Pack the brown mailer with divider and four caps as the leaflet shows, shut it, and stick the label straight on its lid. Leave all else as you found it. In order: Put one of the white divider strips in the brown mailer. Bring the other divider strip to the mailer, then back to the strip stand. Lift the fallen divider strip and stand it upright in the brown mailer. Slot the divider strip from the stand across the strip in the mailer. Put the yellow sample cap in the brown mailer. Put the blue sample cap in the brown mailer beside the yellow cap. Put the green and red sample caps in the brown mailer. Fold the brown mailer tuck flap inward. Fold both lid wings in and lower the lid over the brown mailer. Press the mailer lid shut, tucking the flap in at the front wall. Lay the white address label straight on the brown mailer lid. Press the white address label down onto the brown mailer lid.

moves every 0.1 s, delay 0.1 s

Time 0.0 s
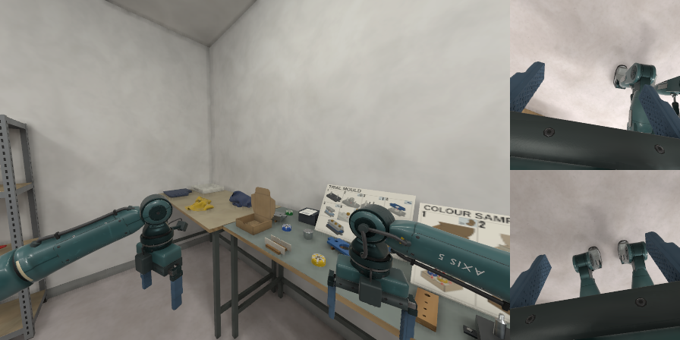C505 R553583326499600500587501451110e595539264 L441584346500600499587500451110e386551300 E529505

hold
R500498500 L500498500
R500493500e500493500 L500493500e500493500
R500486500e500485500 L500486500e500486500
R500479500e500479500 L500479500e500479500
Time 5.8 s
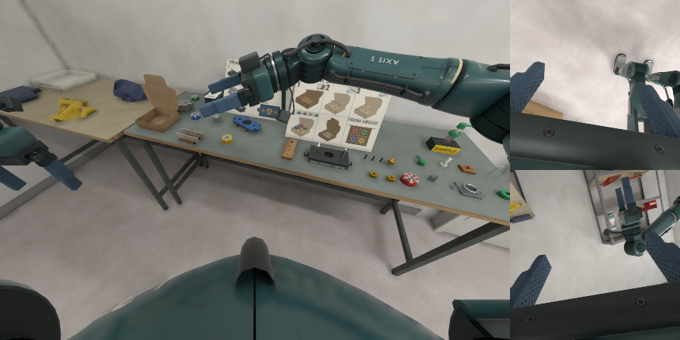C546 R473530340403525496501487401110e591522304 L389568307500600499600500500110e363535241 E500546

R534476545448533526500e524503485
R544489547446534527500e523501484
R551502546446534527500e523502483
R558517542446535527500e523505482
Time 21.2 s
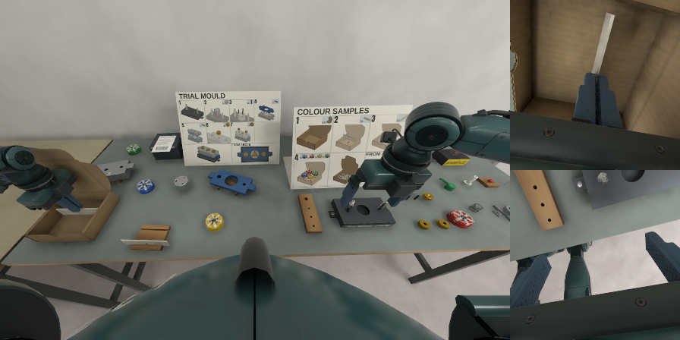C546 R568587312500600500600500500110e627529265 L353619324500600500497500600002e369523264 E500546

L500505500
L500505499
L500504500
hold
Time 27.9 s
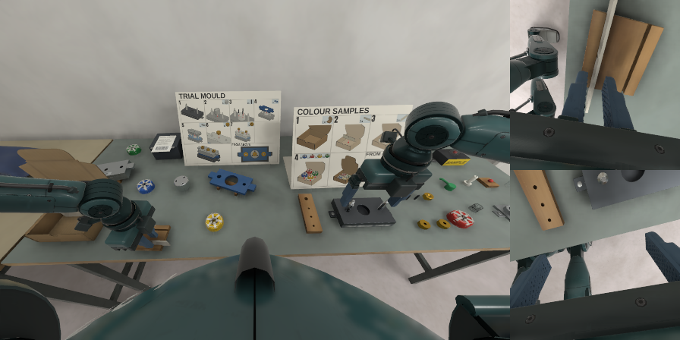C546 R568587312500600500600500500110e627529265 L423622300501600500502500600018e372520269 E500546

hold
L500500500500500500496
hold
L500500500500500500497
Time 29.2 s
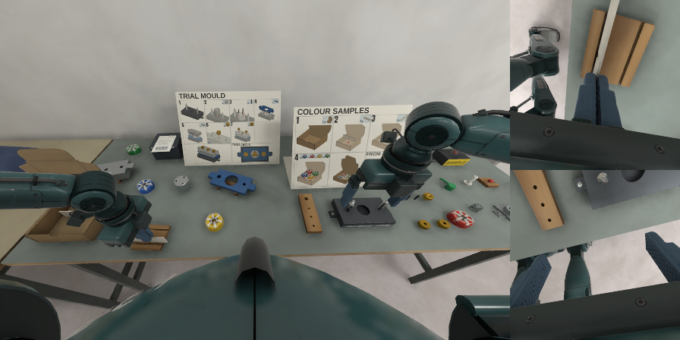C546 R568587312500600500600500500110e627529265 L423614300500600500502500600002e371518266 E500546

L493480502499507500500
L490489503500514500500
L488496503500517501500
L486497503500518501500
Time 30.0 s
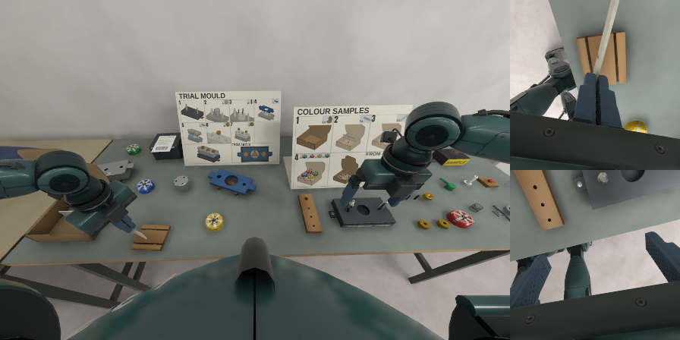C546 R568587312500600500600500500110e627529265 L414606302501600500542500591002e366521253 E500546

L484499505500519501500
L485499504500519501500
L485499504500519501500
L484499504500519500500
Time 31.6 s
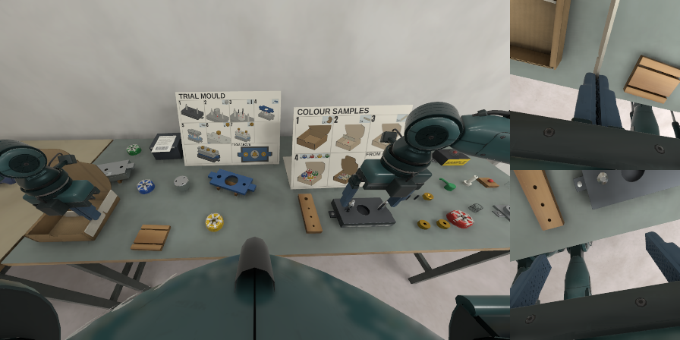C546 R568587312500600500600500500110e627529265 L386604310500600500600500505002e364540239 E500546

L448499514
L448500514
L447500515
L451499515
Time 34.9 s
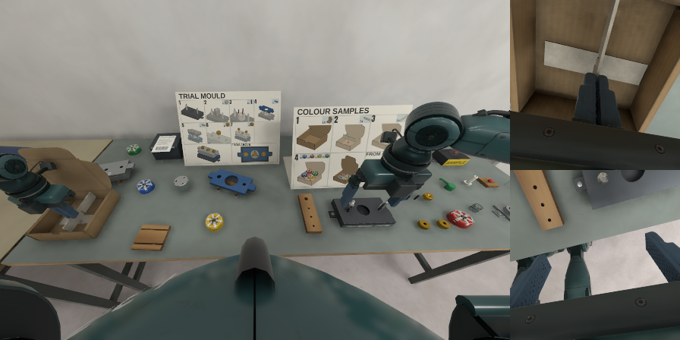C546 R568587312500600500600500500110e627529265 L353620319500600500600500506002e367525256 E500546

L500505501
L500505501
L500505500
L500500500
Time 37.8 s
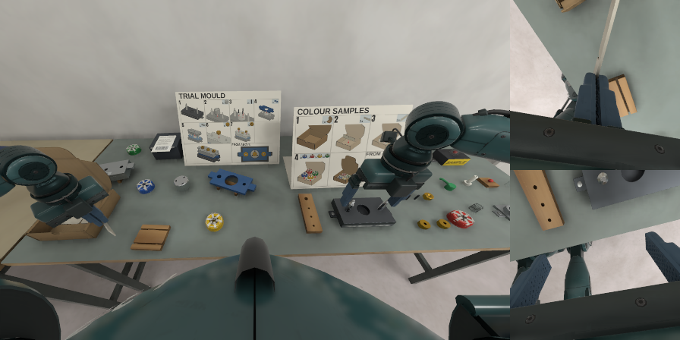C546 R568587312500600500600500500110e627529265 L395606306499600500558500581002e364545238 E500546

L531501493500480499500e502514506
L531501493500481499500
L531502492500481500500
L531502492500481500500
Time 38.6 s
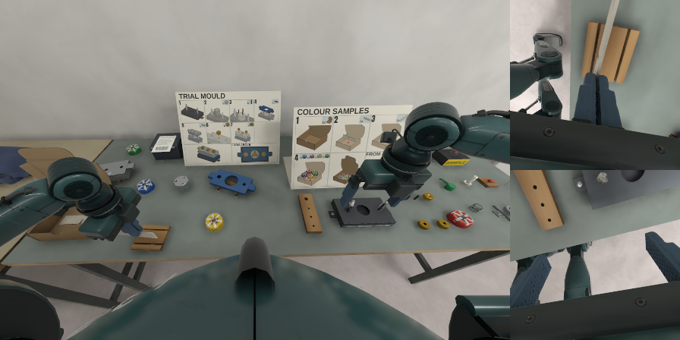C546 R568587312500600500600500500110e627529265 L421608300500600500507500600002e370564245 E500546

L506523498500497500500
L502524499
L500516500
L499506500
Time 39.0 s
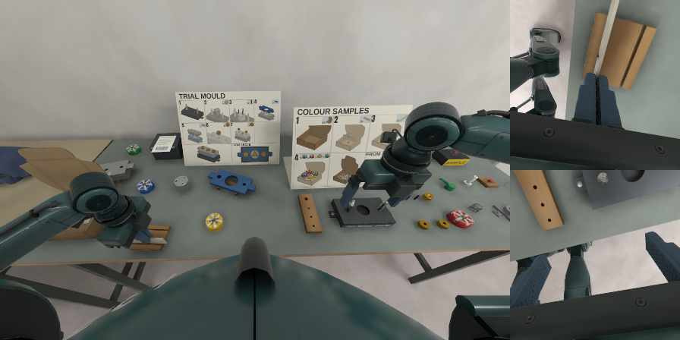C546 R568587312500600500600500500110e627529265 L423616299500600500502500600002e372570245 E500546

hold
hold
hold
L501501501
L501503502
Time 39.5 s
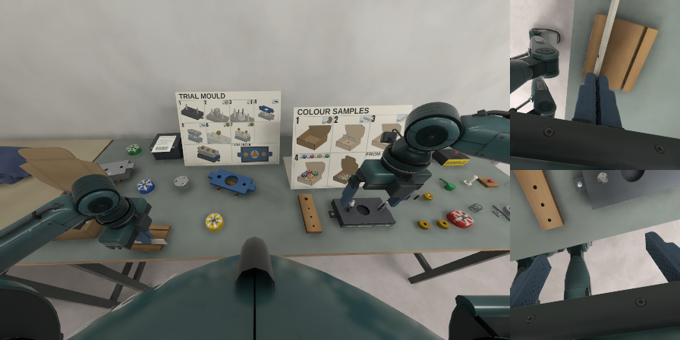C546 R568587312500600500600500500110e627529265 L423618299500600500502500600002e372570244 E500546

L501505501
L500505500
L500505500
L500505500
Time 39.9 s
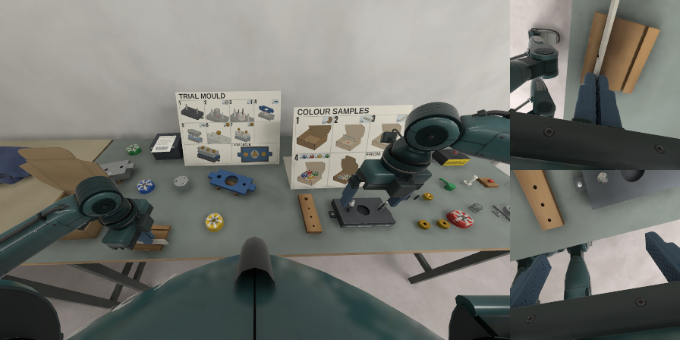C546 R568587312500600500600500500110e627529265 L423620300500600500502500600002e373571244 E500546

L500505500
L500505500
L500506500
L500505500
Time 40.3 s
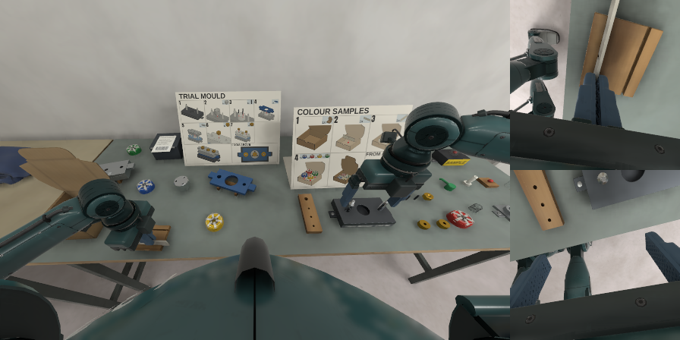C546 R568587312500600500600500500110e627529265 L423622300500600500502500600002e373572244 E500546

L500500500
hold
hold
hold
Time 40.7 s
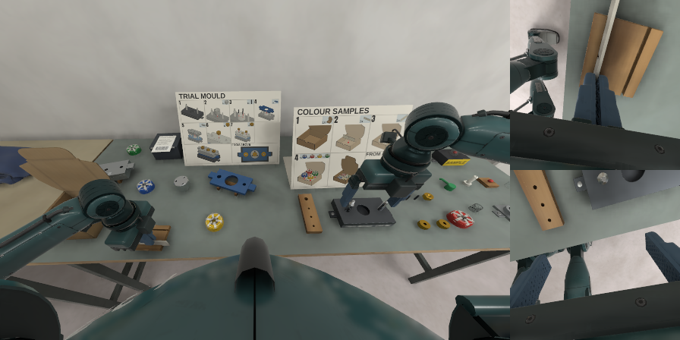C546 R568587312500600500600500500110e627529265 L423622300500600500502500600002e373572244 E500546

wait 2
R493502501500493500494 L500500500500500500516
R486504502500485500488
R484505502500482500500
R484505503500482500491 L500498500
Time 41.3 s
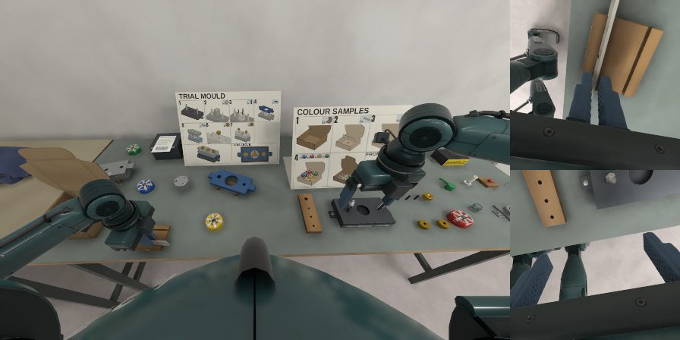C546 R565588312500600500599500511101e626528268 L423622300500600500502500600014e373572244 E500546

R484505502500483500500 L500486500
R484504502500483500495 L500474500500501500500
R483504502500482501500 L502470500500502499500
R483505503500483501494 L505474501501504498500
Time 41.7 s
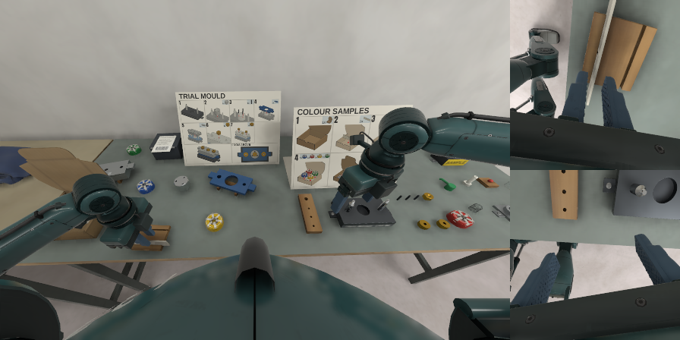C546 R558590313501600500593499536087e623528275 L423616300500600500503500600018e372570245 E500546

R484505503500483500500 L508482502503509496500
R484504503500482500494e490497515 L511489503504514495500
R484504502500482500500e489496515 L513492503505516494500
R484505502500483500494 L514492504505517493500
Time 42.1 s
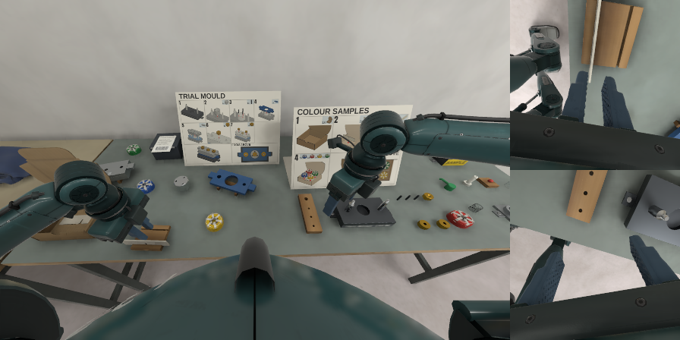C546 R551592314500600500581500559075e619528281 L427608300505600504515496599018e371568246 E500546

R484505502500483500500 L514492502505517493500
R484505503500483501494 L514492503505516493503
R484505503500482501500 L514493503505516493500
R484505503500482500495 L514493503505516493500
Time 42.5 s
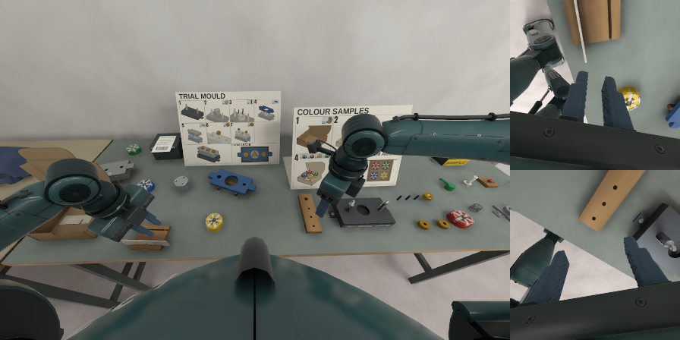C546 R544594315500600500563500578063e614528288 L433604302517598509538485591018e371566246 E500546

R483504502500482500500 L514492502505516493500
R483504502500483500494 L514492502504516493500
R484505502500483500500 L514492502504516493500
R485505502500484500500 L514492503505516493500
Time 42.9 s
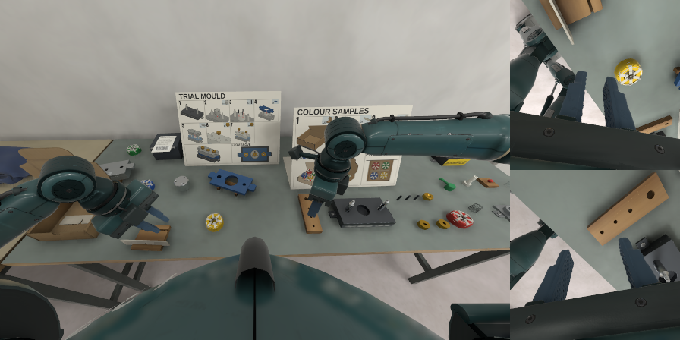C546 R537596316500600500540500592052e608529294 L439601303529595510557475578021e371567246 E500546

R491503502500490500500e492498507 L514492502505517493500
R497501501 L514492502505517493500
L515492501505516493500
L514492501505516493503
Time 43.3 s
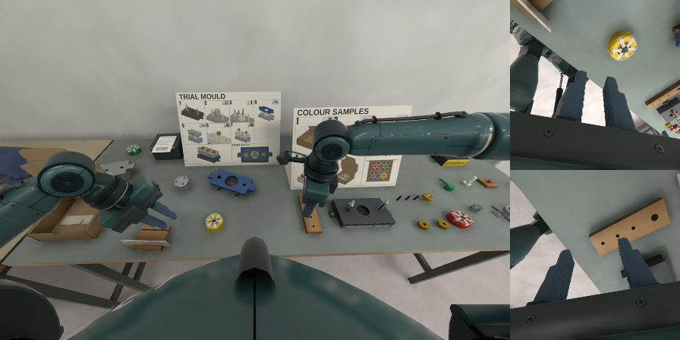C546 R533598317500600500525500597052e604529297 L445598304541591508571463560021e372569247 E500546

L514492502505516493500
L514492501505516493500
L514492501505516493500e508512510
L513492501504516493500
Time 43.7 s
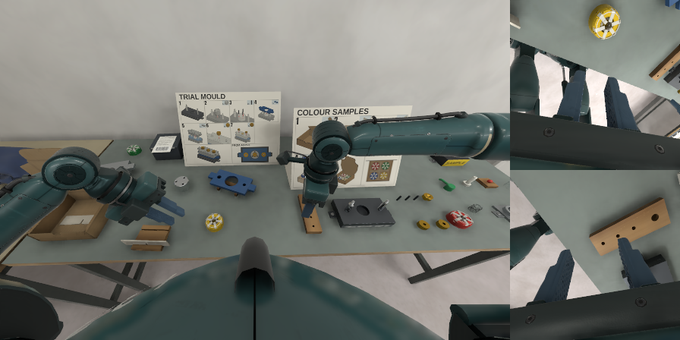C546 R533598316500600500526500597052e604529297 L451594304552585503578451539024e374572250 E500546

L513492501504516493500
L513492501505517493500
L513492500505516494500
L514491500505516493500
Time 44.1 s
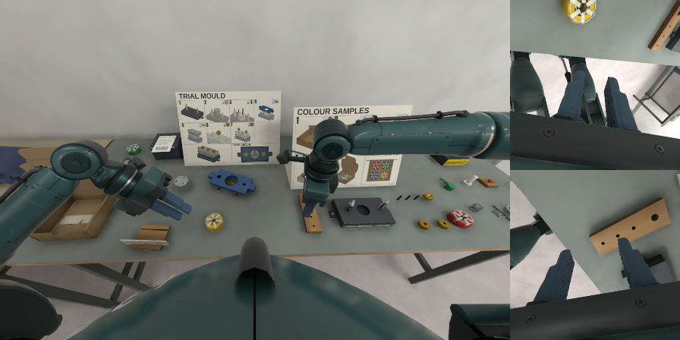C546 R533597316500600500526500597052e604529297 L456590305560580495579441516024e378576255 E500546

L513492501505516493500
L513492501505516493500
L513492500505516493500
L512492500505515494500
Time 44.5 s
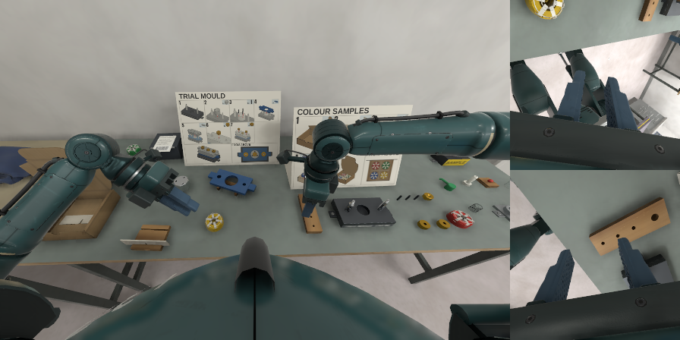C546 R533598316500600500526500597052e604529297 L462587305566574486574433492024e382579261 E500546

L507495500503509496500
hold
L500500500500501500500
hold
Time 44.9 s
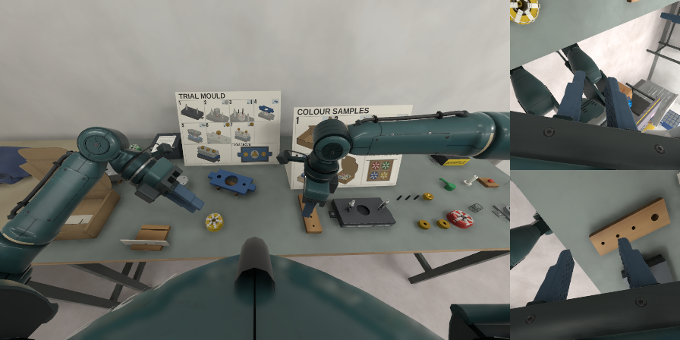C546 R533598316500600500526500597052e604529297 L465585305568570479567429479024e385581265 E500546

hold
hold
B500502501
B500505502
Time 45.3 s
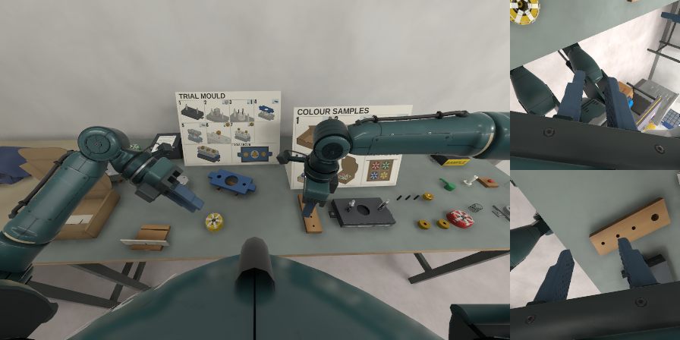C546 R533598316500600500526500597052e604529297 L465585305567571479567429478024e386581265 E500546

B501508504
B501512505
B501516507
B501519509
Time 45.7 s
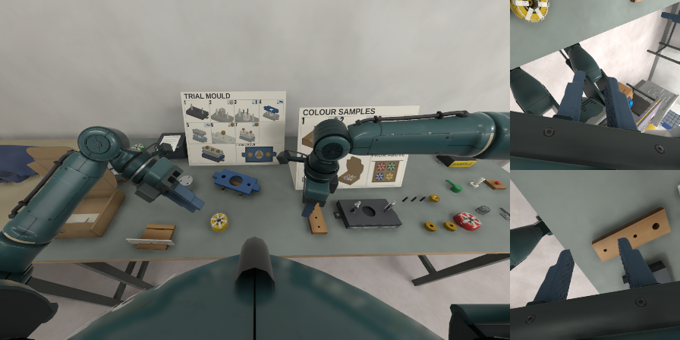C546 R533598316500600500526500597052e605529296 L465585305567571479567429478024e386581265 E500546

B501522510
B501525511
B501527512
B502530514
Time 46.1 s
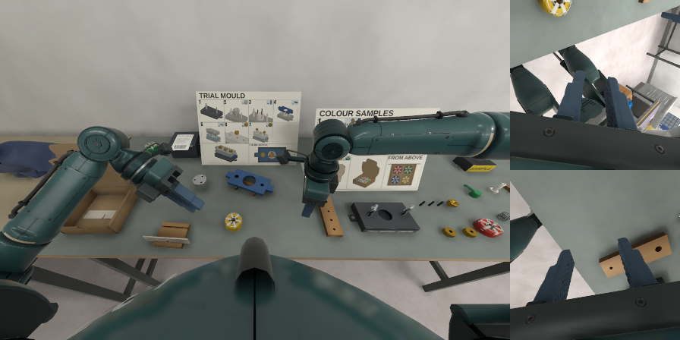C546 R533598316500600500526500597052e606529296 L465585305567571479567429478024e387581265 E500546

B502532515
B502534516
B501536516
B501537517
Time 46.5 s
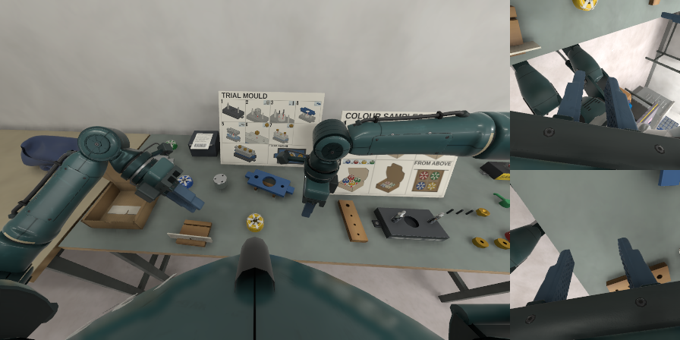C546 R533598316500600500526500597052e607529296 L465585305567571479567429478024e388581266 E500546

B502538518
B502539518
B502540518
B502540518
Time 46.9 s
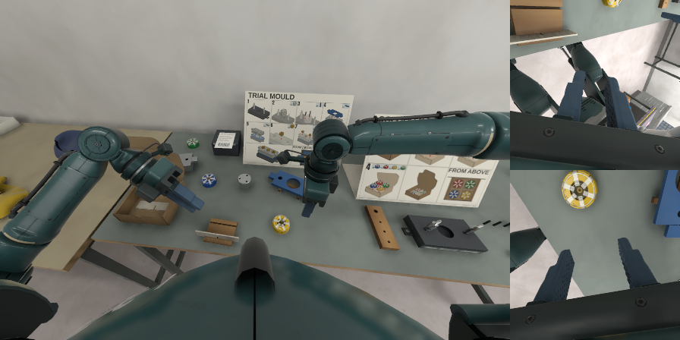C546 R533598316500600500526500597052e604529297 L465585305567571479567429478024e385581265 E500546

B502540518
B502539518
B501538518
B501537517
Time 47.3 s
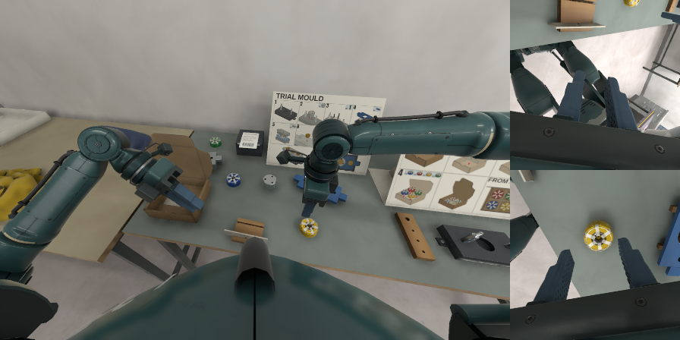C546 R533598316500600500526500597052e607529296 L465585305567571479567429478024e388581266 E500546

B502535516
B502534515
B502532515
B501530514
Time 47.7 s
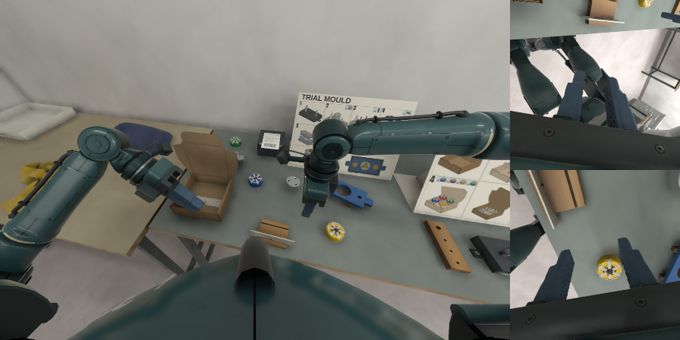C546 R533598316500600500526500597052e606529296 L465585305567571479567429479024e387581265 E500546

B501527513
B501525511
B501522510
B501519509
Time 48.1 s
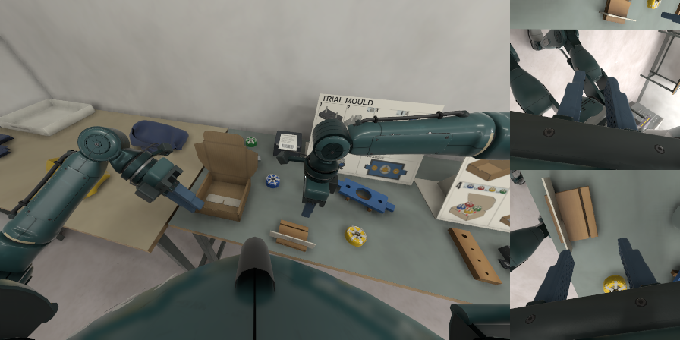C546 R533598316500600500526500597052e606529296 L465585305568571479567429478024e387581265 E500546

B501515507
B501512505
B501509504
B500505503
